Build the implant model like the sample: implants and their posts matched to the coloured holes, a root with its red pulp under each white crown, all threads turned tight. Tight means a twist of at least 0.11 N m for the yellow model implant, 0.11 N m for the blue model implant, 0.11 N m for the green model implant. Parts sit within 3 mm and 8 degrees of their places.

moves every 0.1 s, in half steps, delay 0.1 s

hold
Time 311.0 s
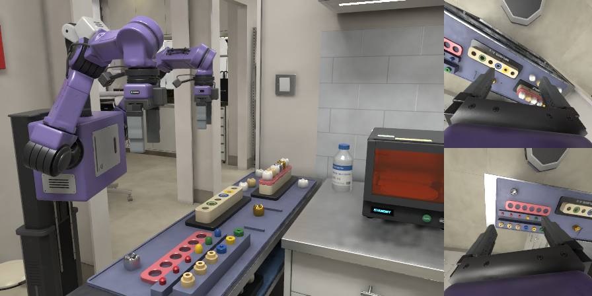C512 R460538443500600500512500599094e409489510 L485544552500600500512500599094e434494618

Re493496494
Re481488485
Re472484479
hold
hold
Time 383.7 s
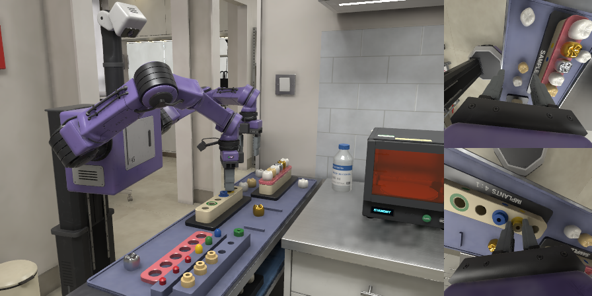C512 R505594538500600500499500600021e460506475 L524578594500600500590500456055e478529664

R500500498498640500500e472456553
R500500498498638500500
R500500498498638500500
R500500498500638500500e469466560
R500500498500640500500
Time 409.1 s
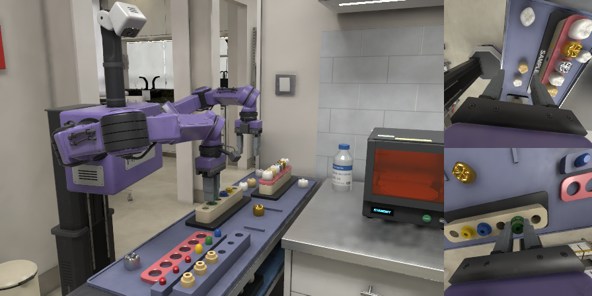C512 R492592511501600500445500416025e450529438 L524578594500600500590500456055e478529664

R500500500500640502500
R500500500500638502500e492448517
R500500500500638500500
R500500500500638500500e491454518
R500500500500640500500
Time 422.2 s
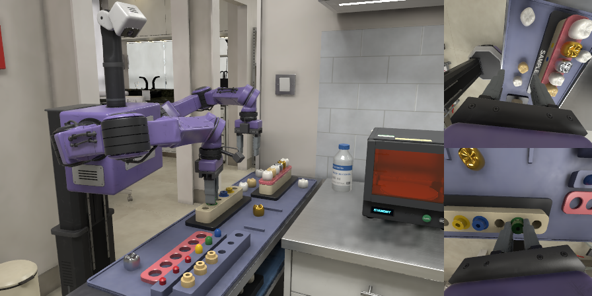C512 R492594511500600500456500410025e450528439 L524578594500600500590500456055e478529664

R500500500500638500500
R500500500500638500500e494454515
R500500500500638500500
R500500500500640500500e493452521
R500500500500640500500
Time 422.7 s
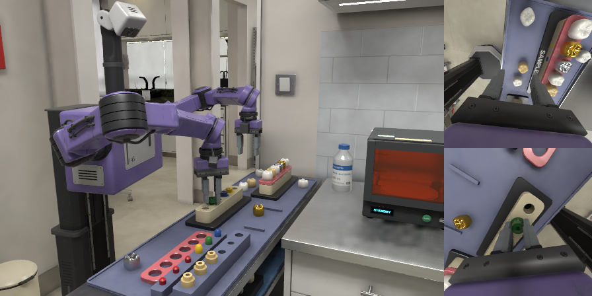C512 R492594511500600500402500481025e449520441 L524578594500600500590500456055e478528664

R500500500500640500500e491450527
R500500500500638500500
R500500500500638500500e490450531
R500500500500638500500
R500500500500640500500e486448538
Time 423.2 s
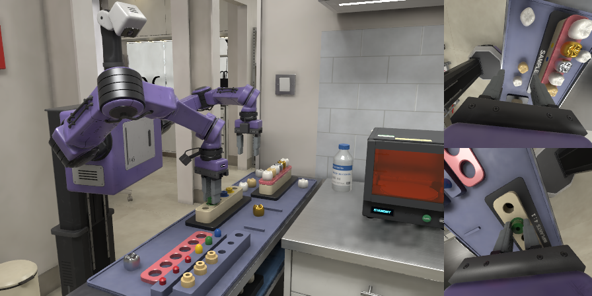C512 R492594511500600500435500576025e447509447 L524578594500600500590500456055e478528664

R500500500500640500500
R500500500500638500500e484448548
R500500500500638500500
R500500500500638500500e482450555
R500500500500640500500
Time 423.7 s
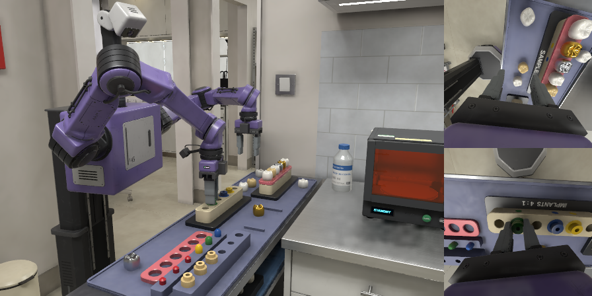C512 R492595511500600500542500591025e443495459 L524578594500600500590500456055e478529664

R500500498500638500500e482454564
R500500498500638500500
R500500498500638500500e480462571
R500500498498638500500
R500500498498638500500e478470579
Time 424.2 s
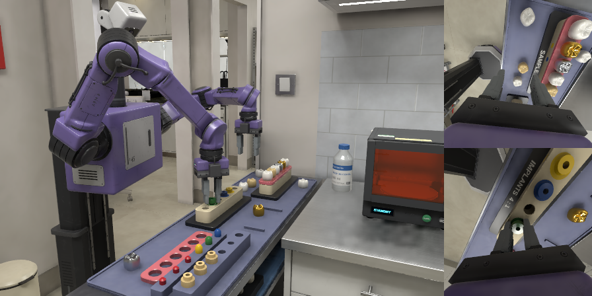C512 R492595511500600501598500520025e440487471 L524578594500600500590500456055e478528664

R500500500498630500500e477472591
R500500498498592500500
R500500498500548500500
hold
hold
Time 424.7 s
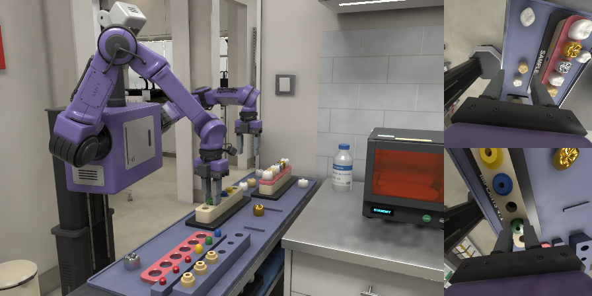C512 R492595511500600501582500442025e436482486 L524578594500600500590500456055e478528664

hold
hold
hold
R500500498500454500510
R500500498500408500508
R500500500500372500500
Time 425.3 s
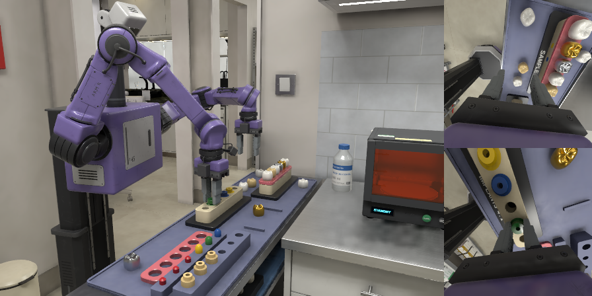C512 R492595511500600501584500445026e436482485 L524578594500600500590500456055e478528664

R500500500500364500500e520526429
R498500500500362500500
R500500500500364500500e521536423
R500500500500364500500
R500500500500364500500e520546427
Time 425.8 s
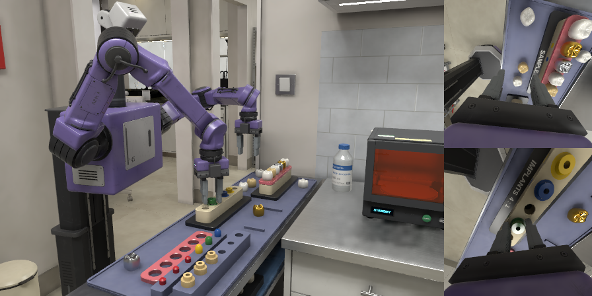C512 R492595511500600500592500540033e440487470 L524578594500600500590500456055e478529664

R500500498500362500500
R500498500500362500500e518552434
R500498500500364500500
R500500500500364500500e518554445
R500500500500364500500
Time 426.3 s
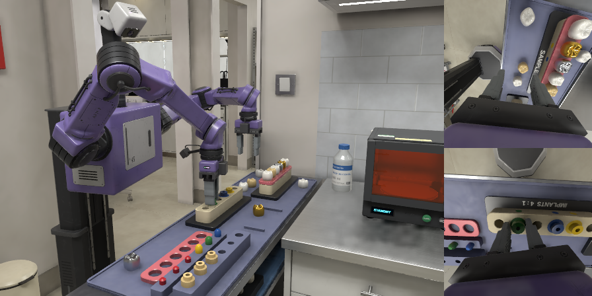C512 R492595511500600500512500599033e444498456 L524578594500600500590500456055e478529664

R500500500500362500500e515558454
R500500500500362500500
R500500500500364500500e512556462
R500500500500364500500
R500500500500364500500e510554469
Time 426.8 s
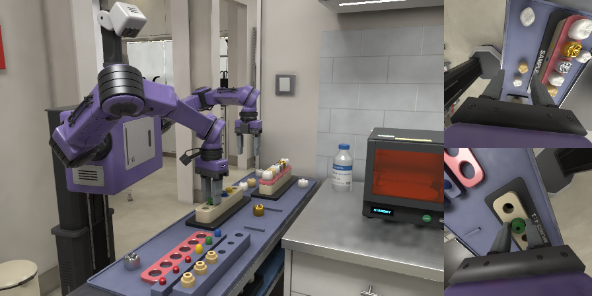C512 R492595511500600500415500553033e448512445 L524578594500600500590500456055e478528664

R500500500500362500500
R500500500500362500500e508554475
R500500500500362500500
R500500500500364500500
R500500500500364500500e506548483
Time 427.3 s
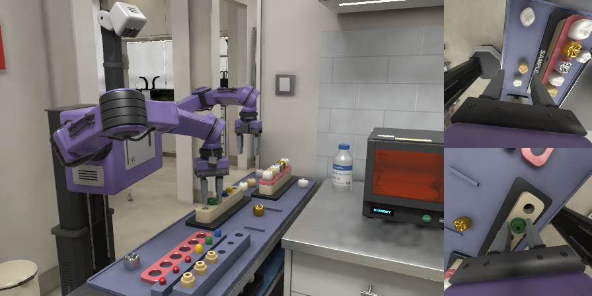C512 R492595511500600500407500464033e450521441 L524578594500600500590500456055e478529664

R500500500500364500500
R498500500500362500500e505552487
R498500500500362500500
R500500500500362500500e504550491
R500500500500370500500
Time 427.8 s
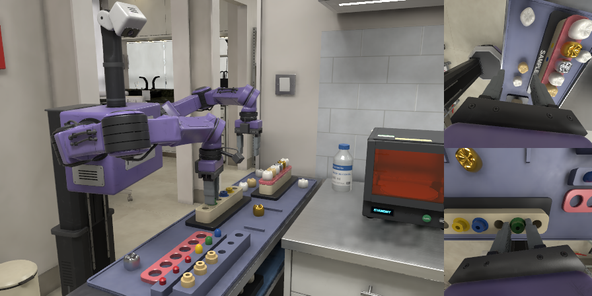C512 R492595511500600500483500401033e451531438 L524578594500600500590500456055e478529664

R500500500500408500500
hold
hold
hold
hold
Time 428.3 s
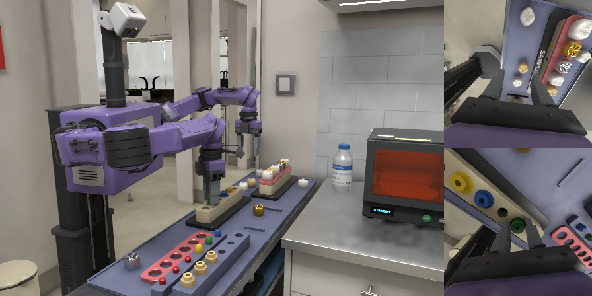C512 R492594511500600500543500410033e451537437 L524578594500600500590500456055e478529664

R500500500500546500467e498488500
R500500500500592500500
R500500500500626500500e497462505
R500502500500636500500
R500502500500638500500
